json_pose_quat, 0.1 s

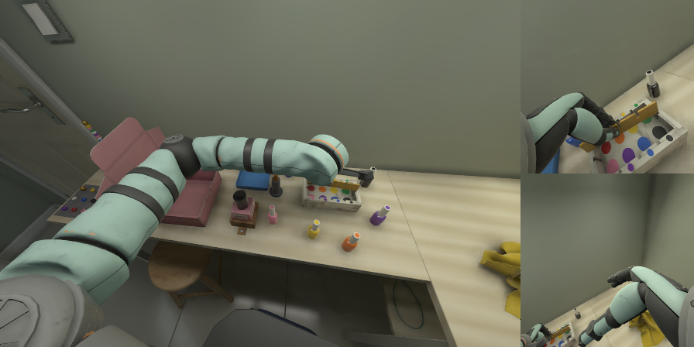R 359 -244 401, 50 56 -66, 72 -69 -4, 81, tips 13 -10 103, 18 89 104, 3 90 105. L 541 -26 79, 4 -26 -97, -99 -16 0, 0, tips 13 -32 104, 18 -43 106, 3 -45 105. Base. Head 19 36. Camera 196 28 473, 60 27 -75, 32 -94 -8
{"right": {"position": [0.359, -0.244, 0.401], "rotation": [0.179, -0.842, -0.350, -0.368], "gripper": 0.081, "thumb": [0.013, -0.010, 0.103], "index": [0.018, 0.089, 0.104], "middle": [0.003, 0.090, 0.105]}, "left": {"position": [0.541, -0.026, 0.079], "rotation": [0.085, 0.756, -0.641, 0.100], "gripper": 0.000, "thumb": [0.013, -0.032, 0.104], "index": [0.018, -0.043, 0.106], "middle": [0.003, -0.045, 0.105]}, "base": [0.000, 0.000, 0.000], "head": [0.340, 0.630]}

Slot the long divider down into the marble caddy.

{"left": {"position": [0.539, -0.026, 0.077], "rotation": [0.077, 0.763, -0.632, 0.114], "thumb": [0.014, -0.037, 0.102], "index": [0.018, -0.042, 0.105], "middle": [0.003, -0.043, 0.104]}, "head": [0.338, 0.628]}
